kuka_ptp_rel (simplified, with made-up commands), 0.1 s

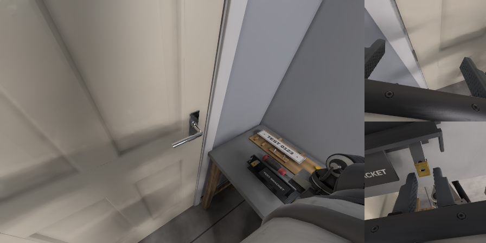R joints -51 19 53 125 -122 101 61, 90 -435 864, -2 19 -98, -100 -8 0, 24. L joints 97 134 -44 121 -51 78 -29, 222 445 1326, 83 -15 -54, -34 -90 -28, 110. Torso joints 485. Base. Head -26 41. Camera 116 -37 1366, 68 -33 -66, -44 -90 0

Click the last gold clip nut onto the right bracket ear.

R: PTP_REL {A1 -0.86, A2 -1.56, A3 -1.20, A4 2.30, A5 -3.40, A6 -1.79, A7 0.62}
